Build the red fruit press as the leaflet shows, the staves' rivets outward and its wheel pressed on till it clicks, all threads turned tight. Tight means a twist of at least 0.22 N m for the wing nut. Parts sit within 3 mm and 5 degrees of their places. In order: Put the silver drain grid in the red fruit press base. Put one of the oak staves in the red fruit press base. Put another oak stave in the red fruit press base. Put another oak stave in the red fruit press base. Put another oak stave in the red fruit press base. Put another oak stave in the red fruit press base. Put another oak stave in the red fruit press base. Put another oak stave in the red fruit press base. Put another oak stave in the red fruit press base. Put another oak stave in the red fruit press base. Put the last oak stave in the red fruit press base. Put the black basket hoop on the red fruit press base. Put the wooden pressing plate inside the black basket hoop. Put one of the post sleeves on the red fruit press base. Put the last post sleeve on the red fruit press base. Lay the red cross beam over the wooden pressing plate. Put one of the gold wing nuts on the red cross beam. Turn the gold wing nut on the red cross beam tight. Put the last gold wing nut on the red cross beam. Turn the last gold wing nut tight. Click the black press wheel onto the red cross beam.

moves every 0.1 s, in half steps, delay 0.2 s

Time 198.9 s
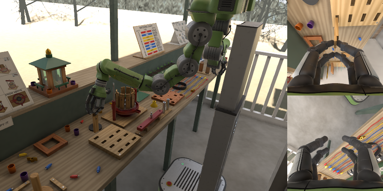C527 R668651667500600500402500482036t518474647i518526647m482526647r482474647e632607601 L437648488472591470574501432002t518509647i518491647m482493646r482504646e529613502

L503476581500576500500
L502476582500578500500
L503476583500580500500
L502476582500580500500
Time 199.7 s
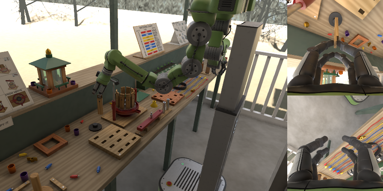C527 R668651667500600500402500482036t518474647i518526647m482526647r482474647e632607601 L437639521460591508480500402002t518509647i518491647m482493646r482504646e533612505

L503478583500582500500
L504478582503580499500
L513482579503580499500
L520488578500580500500
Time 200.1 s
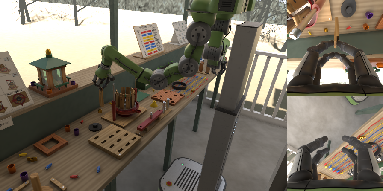C527 R668651667500600500402500482036t518474647i518526647m482526647r482474647e632607601 L438634540472592528429500430002t518509647i518491647m482493646r482504646e526608507

L530496577500580500500
L539500575503580499500
L550508572503580499500
L558512569502578501500
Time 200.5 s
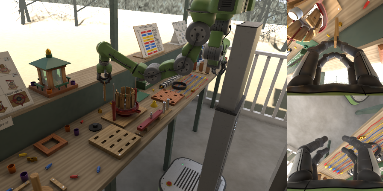C527 R668651667500600500402500482036t518474647i518526647m482526647r482474647e632607601 L443633557493592539402500481002t518509647i518491647m482493646r482504646e518601512

L558514565500574500500
L551512557500564500500
L540516544502550501500
L528520528502536501500
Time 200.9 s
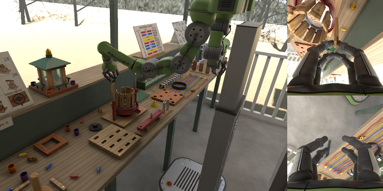C527 R668651667500600500402500482036t518474647i518526647m482526647r482474647e632607601 L456636573517591537408501540002t518509647i518491647m482493646r482504646e515595521

L516526513500520500500
L507528504
L504518497
L502506496
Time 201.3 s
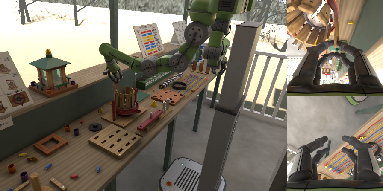C527 R668651667500600500402500482036t518474647i518526647m482526647r482474647e632607601 L460640578523591533417501555002t518509647i518491647m482493646r482504646e515594524

hold
hold
hold
L510500489
L521502482501500498500
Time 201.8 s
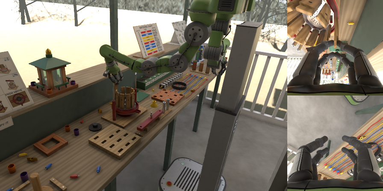C527 R668651667500600500402500482036t518474647i518526647m482526647r482474647e632607601 L460642578523591534417501555002t518509647i518491647m482493646r482504646e515595524

L525506479501502498500
L520508483
L512512490
L505514496
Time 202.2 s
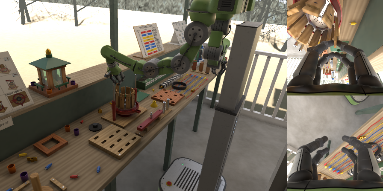C527 R668651667500600500402500482036t518474647i518526647m482526647r482474647e632606601 L464643575523591534417501555002t518509647i518491647m482493646r482504646e518598522

L501514498
L499512497
L501508498
hold
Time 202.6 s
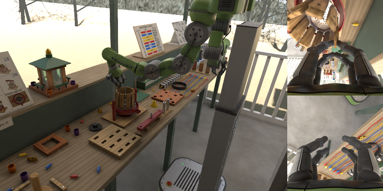C527 R668651667500600500402500482036t518474647i518526647m482526647r482474647e632607601 L465646574524591534417501556002t518509647i518491647m482493646r482504646e520599521

hold
hold
L501506498
L499514497
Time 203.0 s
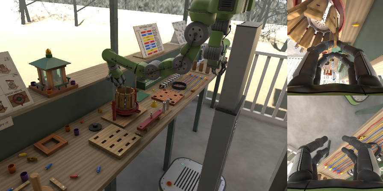C527 R668651667500600500402500482036t518474647i518526647m482526647r482474647e632607601 L465647574524591534417501556002t518509647i518491647m482493646r482504646e520600521

L499518497
L500516496t500492496i500512495m500509496r500491496
L502510496t500497499i500504499m500503499r500497499
Lt500501500i500499500m500499500r500501500
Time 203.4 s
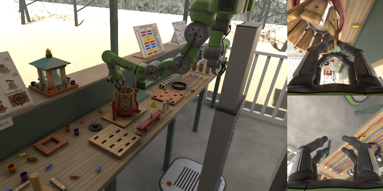C527 R668651667500600500402500482036t518474647i518526647m482526647r482474647e632607601 L465650574524591534417501556002t518509647i518491647m482493646r482504646e520600521

Lt500501500i500499500m500499500r500501500
Lt500502500i500498500m500498500r500502500
Lt500502500i500498500m500498500r500502500
Lt500505500i500494499m500494500r500507500
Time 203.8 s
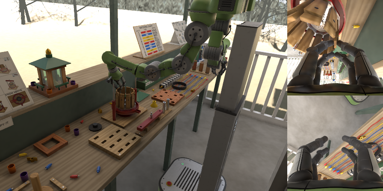C527 R668651667500600500402500482036t518474647i518526647m482526647r482474647e632606601 L465651574524591534417501556006t518511647i518489648m482491646r482506646e520601521

Li500495499m500493500r500508500
Li500497499
hold
R501496498t500497500i500503500m500503500r500497500 L501496498t500500499m500498501
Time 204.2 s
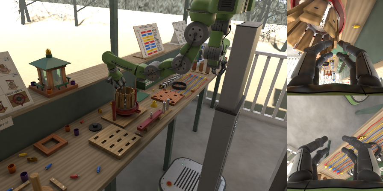C527 R668651667500600500402500482036t518474647i518526647m482526647r482474647e632607601 L465651574524591534417501556015t518516647i518484647m482486646r482513646e520601521

R496486500500498500500t500492500i500508500m500508500r500492500 L501482498r500501500
R487480502500494500500t500488500i500512500m500512500r500488500 L501464498
R472486510500484500500t500491500 L502438496m500501500
R452498518500474500500 L502416496m500501500
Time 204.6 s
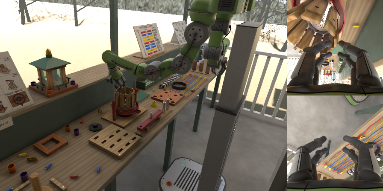C527 R667649667500600500402500480050t518466647i518533647m482533647r482467647e632605601 L465647574524591534417501556015t518516646i518484647m482484647r482515646e520600521

R432510525500464500500r500498500 L501398489500498500500
R415516532500456500500 L504392480498494499500
R403518537502450501500 L506402458497490501500
R398518539501448503500 L510418438496484500500
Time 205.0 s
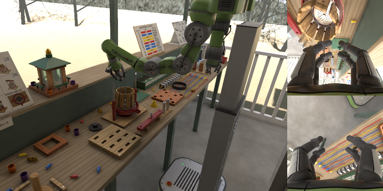C527 R656650672501600500408500461060t518462647i518538647m482538647r482462647e630605602 L465631573523591534416500554016t518516646i518484647m482484647r482515646e519595521

R397518541501446503500 L515446413495476502500
R397520541502446501500 L516472397493472501500
R397520541502446501500e485506515 L517500387490470502500e558476449
R395518540502446501500e473498533 L516516384490470502500e557494453
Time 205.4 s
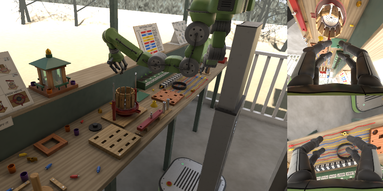C527 R634654681500600499429500429060t518462647i518538647m482538647r482462647e625606605 L467616559516593534409500542016t518516646i518484647m482485647r482516646e524586515

R396520542501444503500 L516524384490470502500
R397528541501446503500 L517526387491468500500
R404542540502450501500 L516524389491468500500
R416560535502456501500 L515526386489470499500
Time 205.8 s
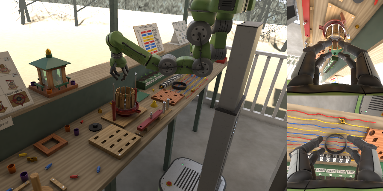C527 R610660690500600499467499406060t518462647i518538647m482538647r482462647e618606615 L470620533506595531402500518016t518516646i518484647m482485647r482516646e538587503

R437580525503466504500e483506518 L516526384489470499500e533520477
R458592516503478504500 L518524385489468499500
R477590508504488502500 L518524385489468499500
R491574504504494502500 L517524387489468499500
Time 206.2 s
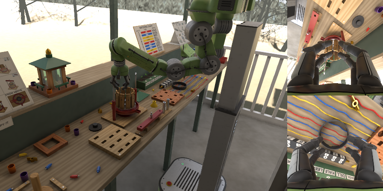C527 R596673696500600499490499400060t518462647i518538647m482538647r482462647e613606621 L473624512500596526400500498016t518516646i518484647m482485647r482516647e544590499

R498558499 L517526387489468499500
R500538500 L520528386488468496500
R503520499 L524526386488468496500
L528526388490468497500
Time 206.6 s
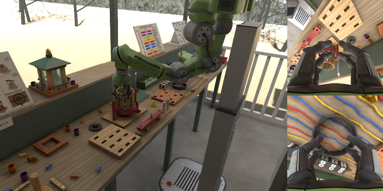C527 R594688697500600499495499400060t518462647i518538647m482538647r482462647e611608624 L476629489495598520403500475016t518516646i518484647m482485647r482516646e549593495

L534524389490468497500
L541524393491468495500
L549526395491470495500
L554526397489470494500
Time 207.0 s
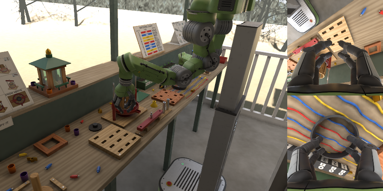C527 R594690697500600500495500400060t518462647i518538647m482538647r482462647e611609624 L482634466494599512411500454016t518516646i518484647m482485647r482516647e551596492

L559524402489468494500
L562522404492468494500
L564524405492470494500
L561524410492472494500
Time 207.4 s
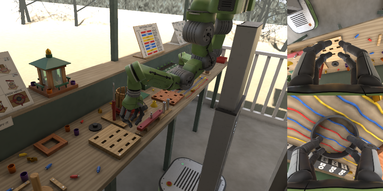C527 R594689697500600500495500400060t518462647i518538647m482538647r482462647e611609624 L493639445495600506424500435016t518516646i518484647m482485647r482516647e553598489

L555524423494476494500
L543522439494480494500
L527524462e504508493
L515526481496494498500e503506499
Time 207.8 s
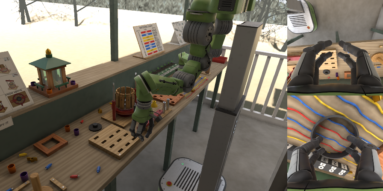C527 R594689697500600500495500400060t518462647i518538647m482538647r482462647e611609624 L505644428498600502437500422016t518516646i518484647m482485647r482516646e554600484

L506518494
L504506497
hold
R501498498
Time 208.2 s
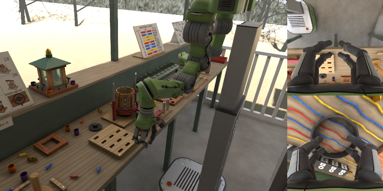C527 R594689697500600500495500400060t518462647i518538647m482538647r482462647e611609624 L507648425500600500441500419016t518516646i518484647m482485647r482516646e554602483

L501500498
hold
R501498498
L501502498
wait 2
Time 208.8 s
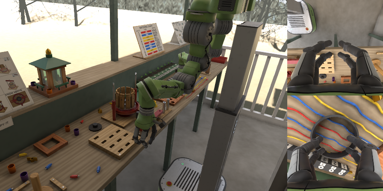C527 R594689697500600500495500400060t518462647i518538647m482538647r482462647e611609624 L507648425500600500441500420016t518516646i518484647m482485647r482516646e554602484

hold
Rt500497500i500503500m500504500r500496500
Rt500480501i500520501m500520501r500480501
Rt500458494i500543494m500543494r500457494
Rt500448483i500554484m500553484r500447484
Rt500460481i500544481m500543481r500456481
